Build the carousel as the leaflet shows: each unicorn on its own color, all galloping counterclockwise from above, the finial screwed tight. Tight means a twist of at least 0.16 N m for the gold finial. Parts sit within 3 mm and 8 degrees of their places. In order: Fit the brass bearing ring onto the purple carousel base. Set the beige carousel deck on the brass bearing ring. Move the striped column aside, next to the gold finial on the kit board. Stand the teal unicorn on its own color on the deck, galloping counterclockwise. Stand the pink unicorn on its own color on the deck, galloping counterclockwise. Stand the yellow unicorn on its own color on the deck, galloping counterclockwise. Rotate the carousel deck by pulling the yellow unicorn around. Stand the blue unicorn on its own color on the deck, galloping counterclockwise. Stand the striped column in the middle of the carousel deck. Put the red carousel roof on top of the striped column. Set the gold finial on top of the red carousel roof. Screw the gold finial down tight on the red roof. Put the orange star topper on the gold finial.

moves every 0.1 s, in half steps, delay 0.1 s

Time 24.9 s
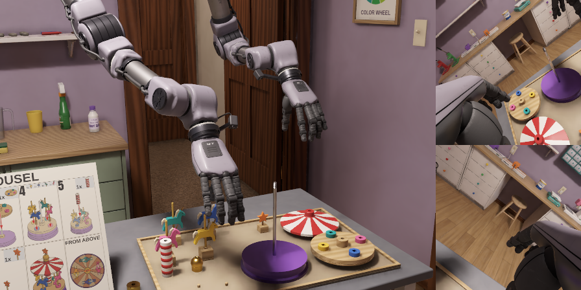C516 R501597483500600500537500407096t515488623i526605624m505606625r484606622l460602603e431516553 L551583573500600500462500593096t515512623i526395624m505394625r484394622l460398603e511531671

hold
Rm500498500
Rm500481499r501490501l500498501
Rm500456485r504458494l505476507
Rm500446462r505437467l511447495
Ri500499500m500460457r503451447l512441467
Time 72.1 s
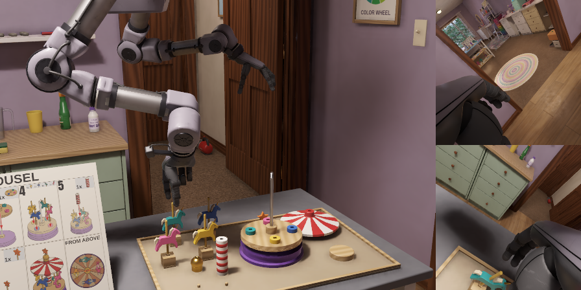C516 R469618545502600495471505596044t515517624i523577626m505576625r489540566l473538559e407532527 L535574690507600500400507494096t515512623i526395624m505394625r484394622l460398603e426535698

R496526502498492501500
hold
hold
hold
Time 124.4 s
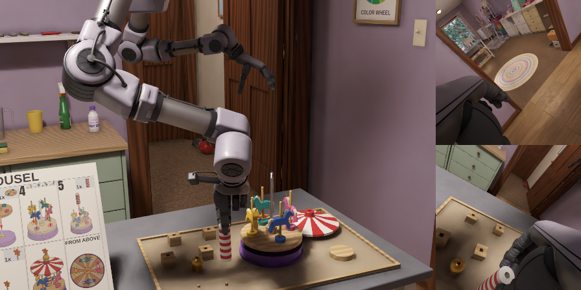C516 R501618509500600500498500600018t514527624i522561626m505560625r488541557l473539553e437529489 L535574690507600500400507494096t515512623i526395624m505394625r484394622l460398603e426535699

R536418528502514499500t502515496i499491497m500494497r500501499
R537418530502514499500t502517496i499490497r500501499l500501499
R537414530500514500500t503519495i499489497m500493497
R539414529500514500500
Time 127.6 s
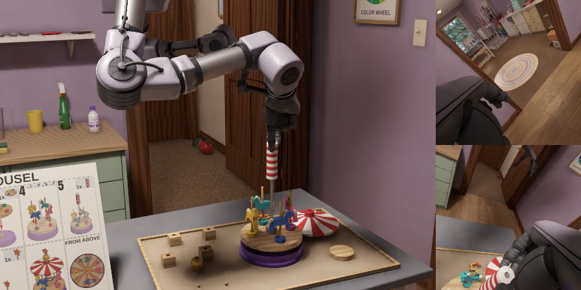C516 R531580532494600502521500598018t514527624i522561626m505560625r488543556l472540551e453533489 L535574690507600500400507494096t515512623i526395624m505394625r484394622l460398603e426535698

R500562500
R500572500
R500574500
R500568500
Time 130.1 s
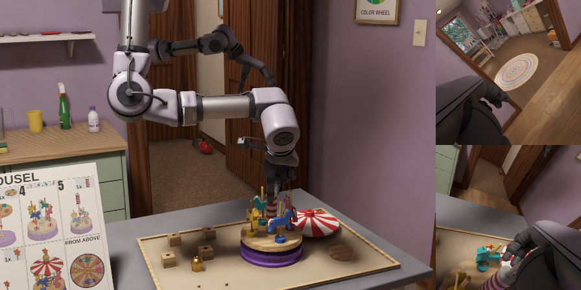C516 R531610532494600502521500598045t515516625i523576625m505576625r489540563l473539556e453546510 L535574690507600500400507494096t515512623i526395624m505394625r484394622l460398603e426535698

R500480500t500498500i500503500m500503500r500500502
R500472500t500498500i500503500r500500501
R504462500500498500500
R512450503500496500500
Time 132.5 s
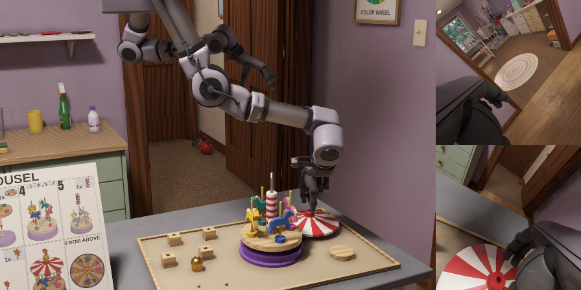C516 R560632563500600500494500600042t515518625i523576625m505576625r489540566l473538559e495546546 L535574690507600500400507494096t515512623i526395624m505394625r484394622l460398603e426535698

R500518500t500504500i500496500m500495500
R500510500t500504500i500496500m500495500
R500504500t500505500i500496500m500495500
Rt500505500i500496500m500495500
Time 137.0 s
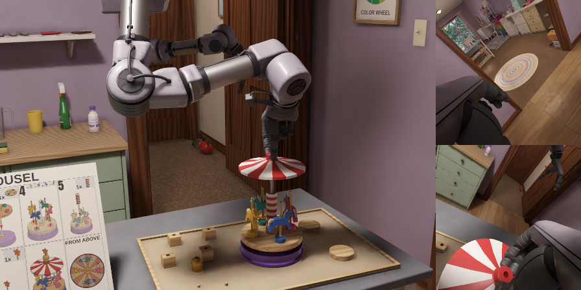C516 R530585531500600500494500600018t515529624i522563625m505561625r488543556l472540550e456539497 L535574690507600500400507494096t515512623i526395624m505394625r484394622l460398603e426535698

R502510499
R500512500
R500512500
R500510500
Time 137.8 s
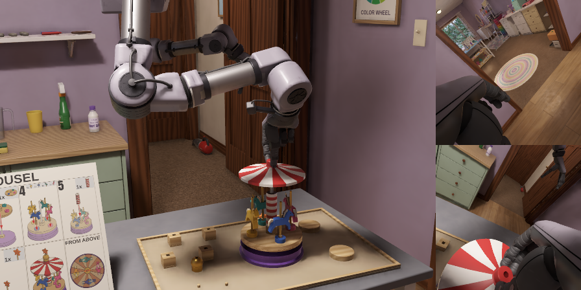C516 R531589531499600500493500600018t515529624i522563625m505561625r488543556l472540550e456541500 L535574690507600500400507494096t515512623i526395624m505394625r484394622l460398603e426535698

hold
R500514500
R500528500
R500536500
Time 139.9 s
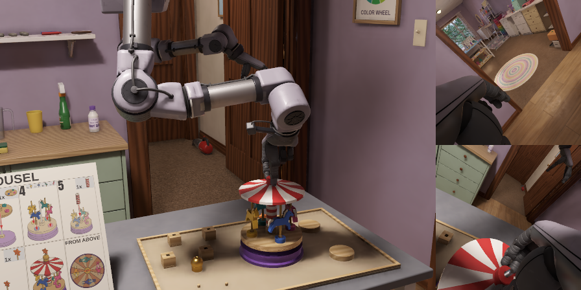C516 R530600531499600500493500600028t515524624i522568625m505566625r488542556l472540551e456545507 L535574690507600500400507494096t515512623i526395624m505394625r484394622l460398603e426535698

Rt500496500r500499505l500498505
Rt500499500r500499505l500499504
R500496500t500499500i500502500m500501500r500499504
R500490500t500496500i500505500m500504500
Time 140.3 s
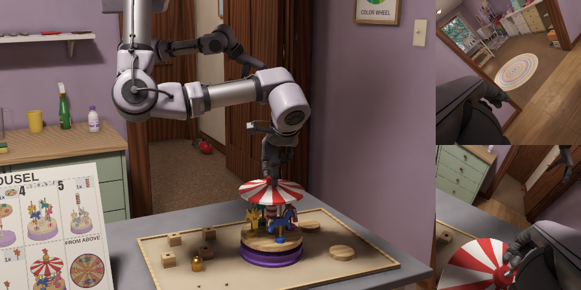C516 R530600531499600500493500600044t515517624i523576625m505576626r489541563l473537558e456545507 L535574690507600500400507494096t515512623i526395624m505394625r484394622l460398603e426535698

R500482500l500500501
R500472500
R491464495
R474462490501498502500
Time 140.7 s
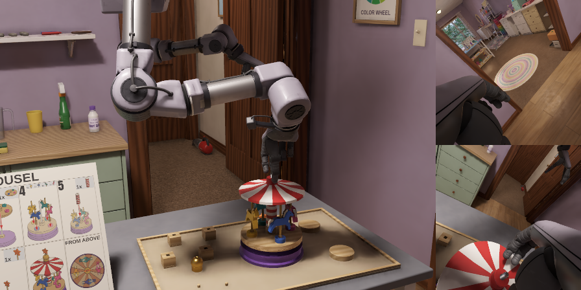C516 R531596531500600500493500600052t515514624i524580625m505580626r489540566l473537559e456544505 L535574690507600500400507494096t515512623i526395624m505394625r484394622l460398603e426535698

R451476482501490502500
R429502472500478500500
R420532468500470500500
R425552468500468500500
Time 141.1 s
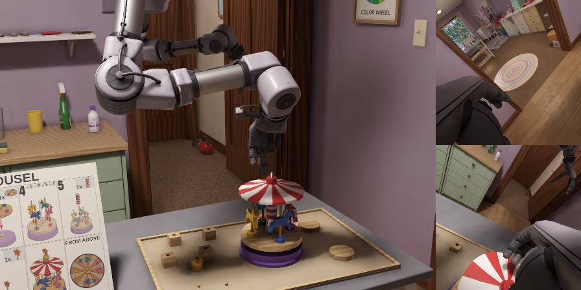C516 R521592527499600500485500599052t515513624i524581625m505580626r489540566l473537560e449536494 L535574690507600499400507494096t515512623i526395624m505394625r484394622l460398603e426535699

R429566468502468499500
R434570470500468500500
R439574470500466500500
R440574474500466500500
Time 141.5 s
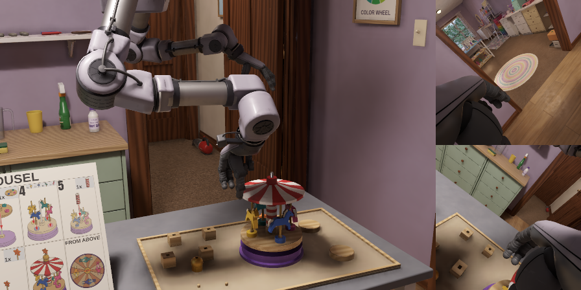C516 R505605521500600500462500592052t515513624i524581625m505580626r489540566l473537560e441535494 L535574690507600500400507494096t515512623i526395624m505394625r484394622l460398603e426535699

R440576472500474500500
R440576474498486501500
R445576479
R451572482
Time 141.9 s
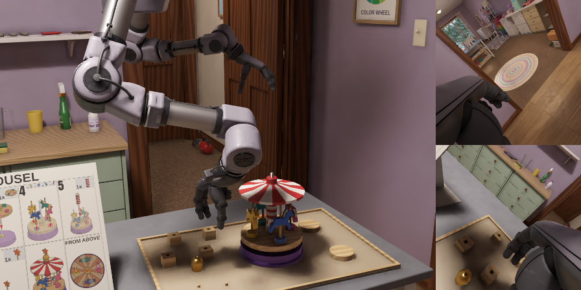C516 R493621515500600501446499584052t515513624i524581625m505580626r489540566l473537560e438538501 L535574690507600500400507494096t515512623i526395624m505394625r484394622l460398603e426535698

R466560487
R481548491499500498500
R492532497
hold
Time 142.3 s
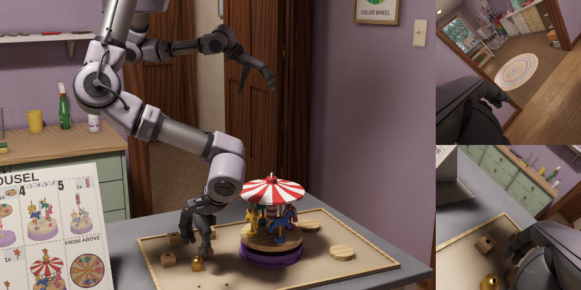C516 R485634512500600501445499584052t515513624i524581625m505580626r489540566l473537560e437541506 L535574690507600500400507494096t515512623i526395624m505394625r484394622l460398603e426535698

hold
hold
hold
R501514502t500505500i500497500m500496500
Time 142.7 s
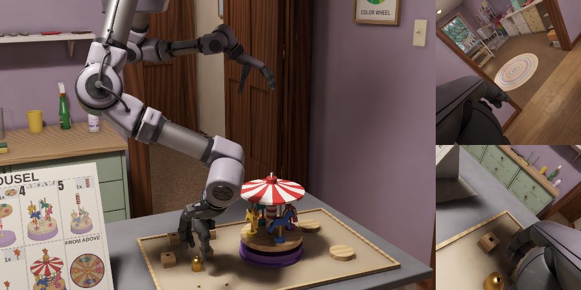C516 R484636512500600500445500584052t515513624i524581625m505580626r489540566l473537560e438541507 L535574690507600500400507494096t515512623i526395624m505394625r484394622l460398603e426535698

R501528502t500506500i500495500m500495500
R501532502t500506500i500495500m500495500
R500528500t500504500i500495500m500495500
R499518498t500503500i500495500m500495500
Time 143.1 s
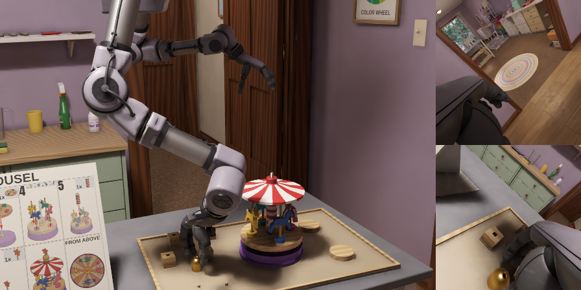C516 R484641512500600500445500584041t515519624i523576625m505575626r489540566l473537560e440543509 L535574690507600500400507494096t515512623i526395624m505394625r484394622l460398603e426535698

R500510500t500503500i500495500m500494500
R500504500t500503500i500495500m500494500
Rt500504500i500495500m500494500
Rt500504500i499495500m500494500
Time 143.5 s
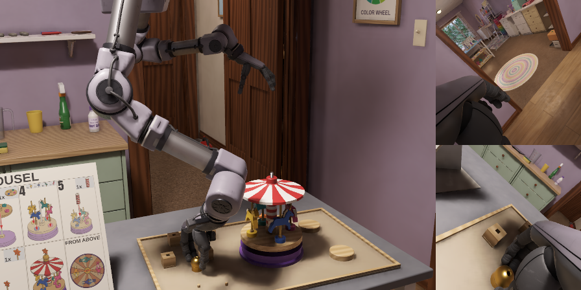C516 R484643512500600500445500584031t515523624i522569625m505567626r489540566l473537560e442544511 L535574690507600500400507494096t515512623i526395624m505394625r484394622l460398603e426535698

Rt500504500i499495500m500494500
Rt500504500i499494500m500494500
Rt500499500i500497500m500499499
Rt501507499i500497499m500496498l500500499
Rt501515496i500495498m500494497r500500497l500500498
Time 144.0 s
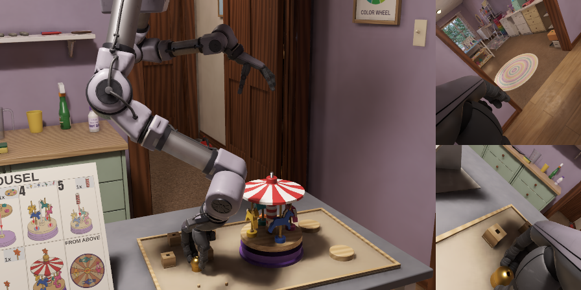C516 R484643512500600500445500584024t515524625i522564626m505562626r489540566l473537560e442544511 L535574690507600500400507494096t515512623i526395624m505394625r484394622l460398603e426535698

Rt502518495i500493497m500492497l500500497
Rt501514496i500494498m500494497r500500497
Rt501512497r500500497l500500498
Rl500500498
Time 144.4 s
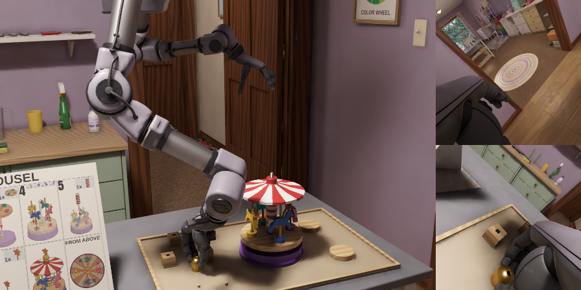C516 R484643512500600500445500584022t515526624i522564625m505562625r489540563l473537557e442544511 L535574690507600500400507494096t515512623i526395624m505394625r484394622l460398603e426535698

R500498500r500500497l500500498
R500486500
R500472500r500501497l500501498
R507456501500502500500
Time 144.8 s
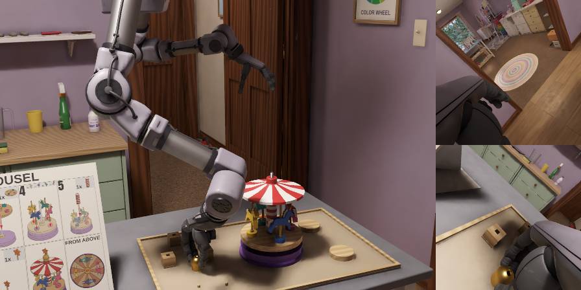C516 R484642512500600500445500584022t515526624i522564625m505562625r489540559l473537555e441544510 L535574690507600500400507494096t515512623i526395624m505394625r484394622l460398603e426535698

R518442505500504500500t501513497m500493498r500501498l500501498
R531428510500506500500t501515496i499493498m500492497r500501499l500501498
R540418515501506502500t501517496i499492498r500501499
R547412518501506502500t501518495i499491497m500491496r500501499l500501499
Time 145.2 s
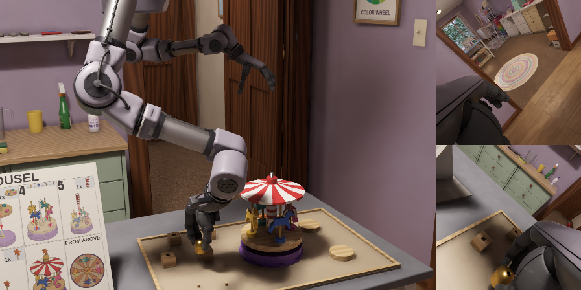C516 R488630513500600500447501585022t515526624i522564625m505562625r488542557l473539552e437540504 L535574690507600500400507494096t515512623i526395624m505394625r484394622l460398603e426535699

R553408520500508500500l500501499
R557410521502508499500
R559412524502508499500
R562414527501508502500
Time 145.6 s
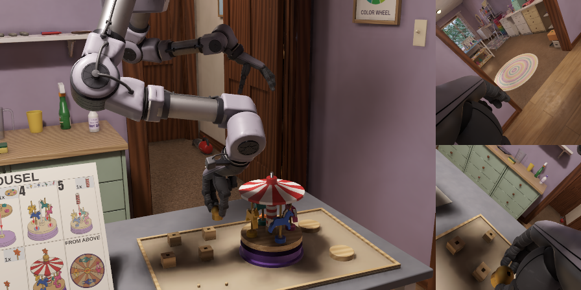C516 R499611517500600500452501588021t514527624i522564625m505562625r488543556l472540551e439535496 L535574690507600500400507494096t515512623i526395624m505394625r484394622l460398603e426535699

R565416528501508502500
R571424528502508499500
R575434530502508499500
R580454537500508500500
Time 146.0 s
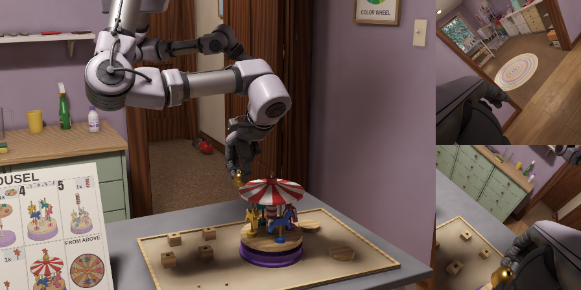C516 R513593523500600500457500590021t514527624i522564625m505562625r488543556l472540551e448535492 L535574690507600500400507494096t515512623i526395624m505394625r484394622l460398603e426535698

R575478537500506500500
R557500530500504500500
R539512518500504500500
R519512509t503518495
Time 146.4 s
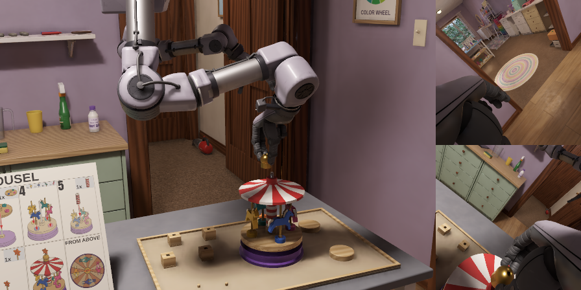C516 R528587530500600500461500592021t514527624i522564625m505562625r488543556l472540551e461543504 L535574690507600500400507494096t515512623i526395624m505394625r484394622l460398603e426535698

hold
hold
hold
R500502500
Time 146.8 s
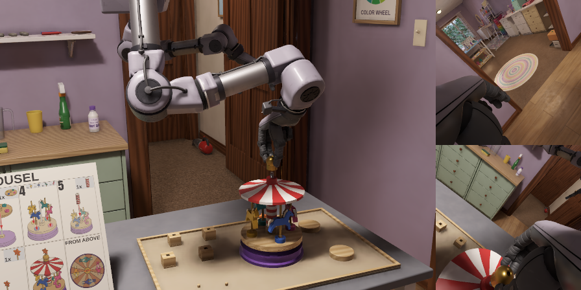C516 R530589531500600500462500593021t515527624i522564625m505562625r488543556l472540551e463545508 L535574690507600500400507494096t515512623i526395624m505394625r484394622l460398603e426535698

R500506500498500496500
R497510499
R497512499497500497500
R500512500
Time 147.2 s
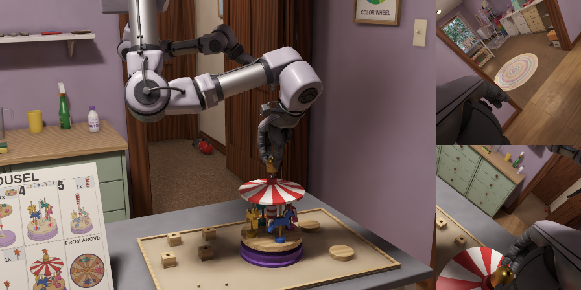C516 R530590531502600499462502593021t515527624i522564625m505562625r488543556l472540551e463545508 L535574690507600500400507494096t515512623i526395624m505394625r484394622l460398603e426535698

R500510500500500500500
R500508500
R500508500
R498506501
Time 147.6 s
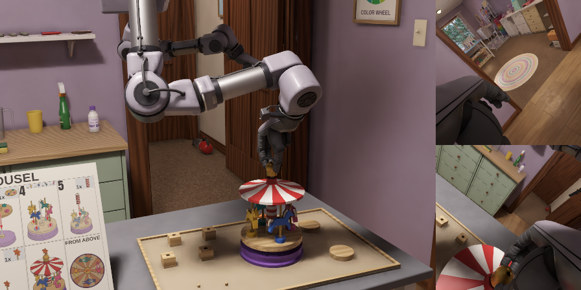C516 R530592531502600499462502593021t515527624i522564625m505562625r488543556l472540551e462546510 L535574690507600500400507494096t515512623i526395624m505394625r484394622l460398603e426535698

R500500500
hold
R499500498
hold
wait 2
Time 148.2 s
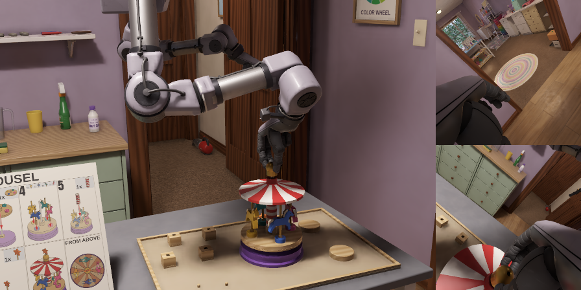C516 R530592531502600499462502593021t515527624i522564625m505562625r488543556l472540551e462546510 L535574690507600500400507494096t515512623i526395624m505394625r484394622l460398603e426535698

R497500499500520500500
R498502501500544500500t502519495
R499502498502568499500t502519494
R500502500501588497500
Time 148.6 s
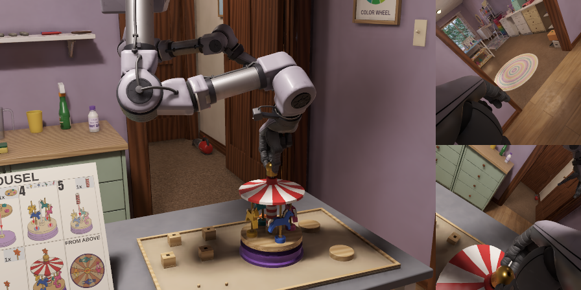C516 R530592531502600498483502599021t514526624i522564625m505562625r488543556l472540551e459545507 L535574690507600500400507494096t515512623i526395624m505394625r484394622l460398603e426535699

R497502499503596497500
R498502501503598497500
R498502501504598498500
R498502501503600497500
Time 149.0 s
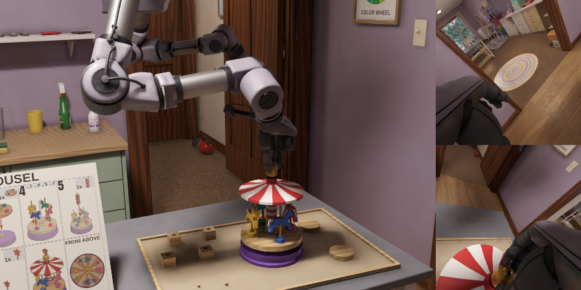C516 R531592531501600498551501586021t514527624i522564625m505563625r488543556l472540551e442539500 L535574690507600499400507494096t515512623i526395624m505394625r484394622l460398603e426535699

R498502501501598497500
R498502501501598497500
R498502501501600497500
R498502501501596497500
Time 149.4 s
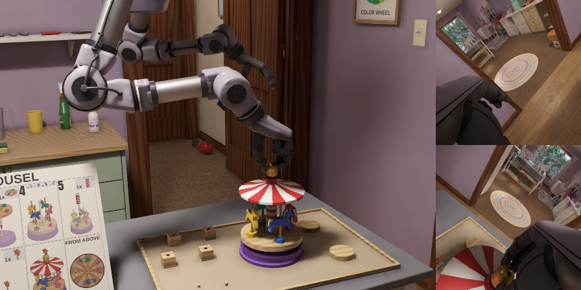C516 R531592531502600499595498531021t514527624i522564625m505563625r488543556l472540551e427543520 L535574690507600500400507494096t515512623i526395624m505394625r484394622l460398603e426535698

R499500503499578498500
R499500503500556500500
R501502502500532500500
Rt504518495i499490497m500489496
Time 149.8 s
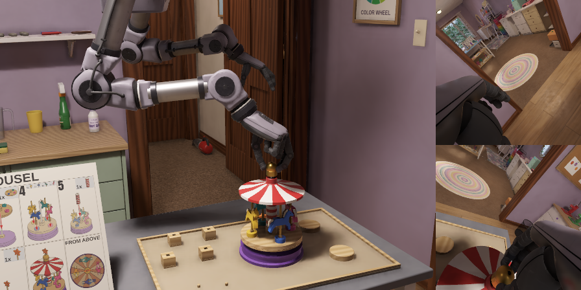C516 R531592531502600500598498480021t514528624i522564625m505563625r488543556l472540551e425545546 L535574690507600500400507494096t515512623i526395624m505394625r484394622l460398603e426535698

hold
hold
R498502501500498500500t502509498i500495499m500495498
R498502501500494500500t499500500i500501500m500501500
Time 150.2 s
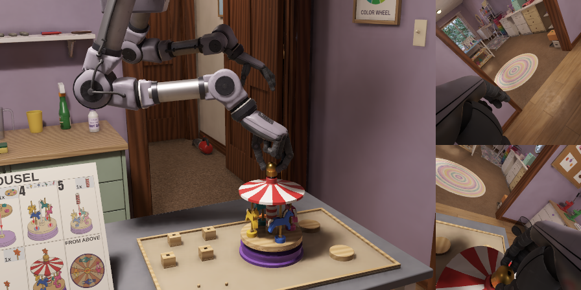C516 R531592531502600499598498479021t514527624i522564625m505563625r488543556l472540551e426545549 L535574690507600500400507494096t515512623i526395624m505394625r484394622l460398603e426535698

R499502503500494500500
R499502503500490500500t500499500m500501500
R501502502498472501500i500501500
R500500500498452501500t500499500m500501500
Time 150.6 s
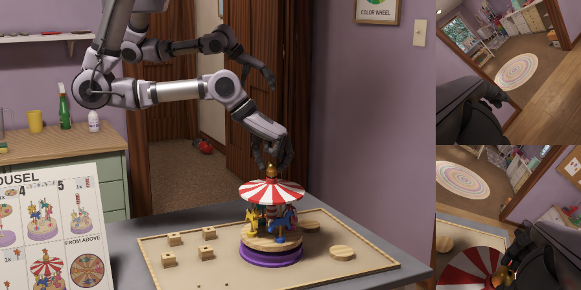C516 R531593531502600499599497486025t514526624i522566625m505565626r488543556l472540551e425545547 L535574690507600500400507494096t515512623i526395624m505394625r484394622l460398603e426535698

R500500500499424503500t500495500i500505500m500505500
R500500500499400503500t500493500i501506500m500509499r500498505l500499504
R501498497500388500500t501495500r500497506l500499505
R500496500501386502500t501499500m500503499r500498508l500499505
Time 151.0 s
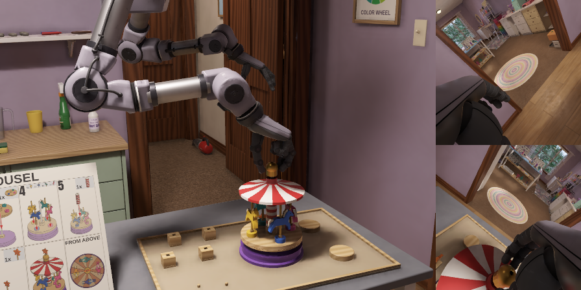C516 R530593531502600498589500545037t514520624i523571625m505572625r488541558l472539553e427544524 L535574690507600500400507494096t515512623i526395624m505394625r484394622l460398603e426535699

R500498500499388503500t501501500l500499504
R502498499499388503500m500499500r500500504l500499504
R502498499501390502500
R502498499501392502500
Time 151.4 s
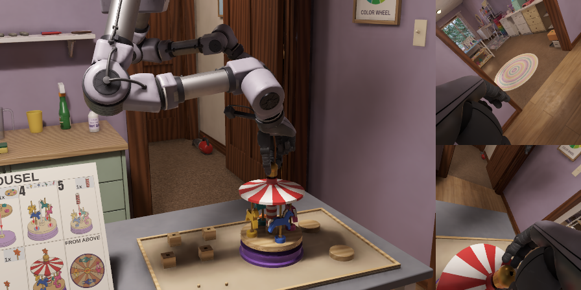C516 R530593531503600497527502596038t515520624i523573625m505573625r489540565l473538559e443539501 L535574690507600500400507494096t515512623i526395624m505394625r484394622l460398603e426535698

R500498500500410504500
R501498502500434504500
R503498501499464503500
hold
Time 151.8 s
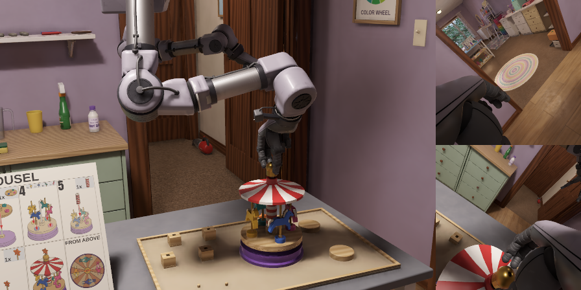C516 R530593532502600499470502595038t515520624i523573625m505573625r489540566l473538559e459545507 L535574690507600500400507494096t515512623i526395624m505394625r484394622l460398603e426535698

hold
R502498499502502504500t500501500i500499500m500499500
R504496498502504505500t500504500i500496500m500496500
Ri500496500
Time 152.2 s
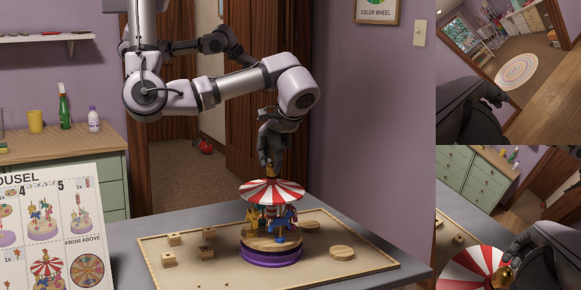C516 R530592531501600500468501595036t515521624i523572625m505573625r489540566l473538559e461545508 L535574690507600500400507494096t515512623i526395624m505394625r484394622l460398603e426535698

R500500500500504500500t500504500i500496500m500496500
R498500501500504500500t500503500i500496500m500496500
R500500500500504500500t500503500i500496500m500496500
Rt500503500i500496500m500496500
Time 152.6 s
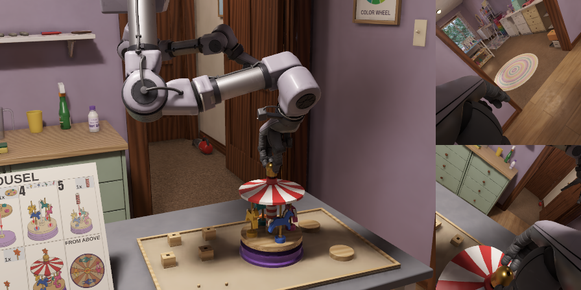C516 R530592531500600500471500596027t515525624i522567625m505567625r489540566l473538559e461545507 L535574690507600500400507494096t515512623i526395624m505394625r484394622l460398603e426535698

R500500500500502500500t500504500i500501500m500496500
R500500500500504500500t500499500i500501500m500496500
R500500500500508500500t499500500i500499500m500501500
R500502500500524500500t500508498i500495499m500497499r500500499l500500499
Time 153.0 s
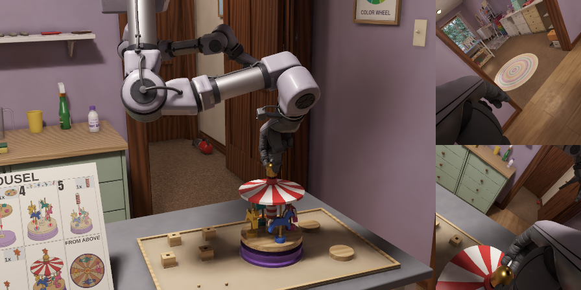C516 R531592531500600500473500596025t515525624i522567625m505564625r489540566l473538559e461545507 L535574690507600500400507494096t515512623i526395624m505394625r484394622l460398603e426535698

R500502500500546500500t501515497i499492498m500495498r500500497l500500497
R499502498500576500500t502512497i500494498
R500504500500596500500t503512497i499493498m500495498r500500497l500500498
R498504501501606497500t503514496i499492498m500494497r500500497l500500498
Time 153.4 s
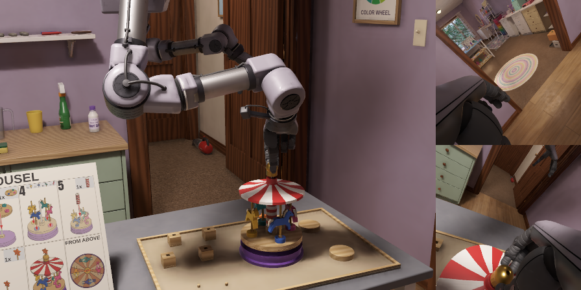C516 R531592531499600499515501599022t514528624i522565625m505563625r489540563l473538557e453541501 L535574690507600499400507494096t515512623i526395624m505394625r484394622l460398603e426535699

R498502501501610497500t503516496i499491498m500493498l500500498
R498502501501608497500t502518495i499490498m500493498r500500497l500500498
R499502503499610498500t503519494i499490497m500492497l500501498
R499502503499610498500r500501497l500501498
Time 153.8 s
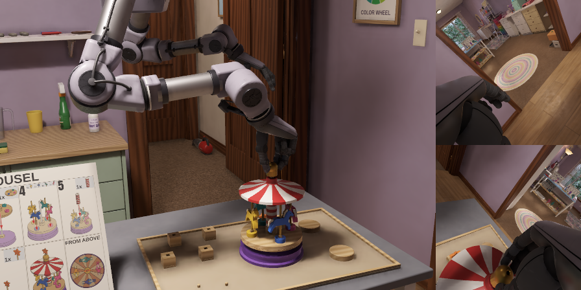C516 R531592531499600501581500559021t514528624i522565625m505563625r489540560l473538554e434540506 L535574690507600500400507494096t515512623i526395624m505394625r484394622l460398603e426535699

R501502502497608499500l500501498
R501502502497586499500
R500502504497564499500r500501499l500501498
R501502502498534501500
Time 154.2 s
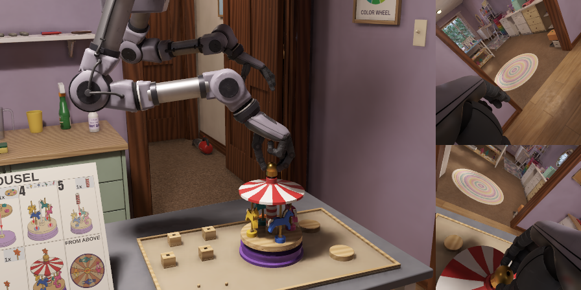C516 R531592531500600501600500493021t514527624i522564625m505563625r488541557l472539552e426546538 L535574690507600500400507494096t515512623i526395624m505394625r484394622l460398603e426535698

hold
R501502502t505519494r500501499
hold
Rt504515496i499493498m500495498
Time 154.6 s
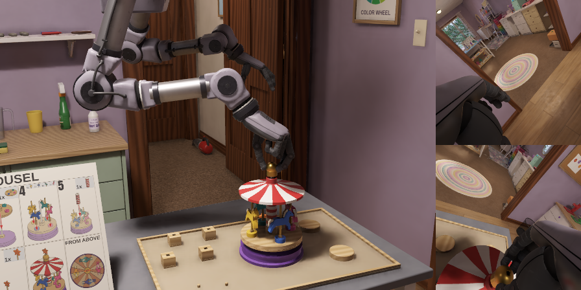C516 R531592531500600500599500484021t514528624i522564625m505562625r488542556l472540551e427546545 L535574690507600500400507494096t515512623i526395624m505394625r484394622l460398603e426535698

R501502502500498500500t501505499i500498499m500498499
R501502502500496500500t499500500i500501500m500501500r500499501
R501502502500494500500t499499500
R501502502500490500500m500501500
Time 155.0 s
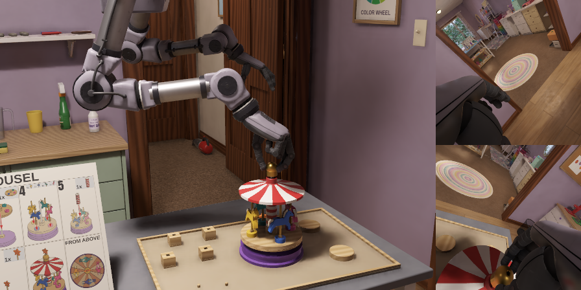C516 R531592531500600500599500486024t514526624i522566625m505564625r488542556l472540551e427546545 L535574690507600500400507494096t515512623i526395624m505394625r484394622l460398603e426535698

R501502502500472500500t500499500i500501500m500501500
R500500500500452500500t500498500i500503500m500503500
R499500498500426500500t501494500i501506500m500509500r500499503l500499503
R500500500500404500500t501494500r500499505l501498505
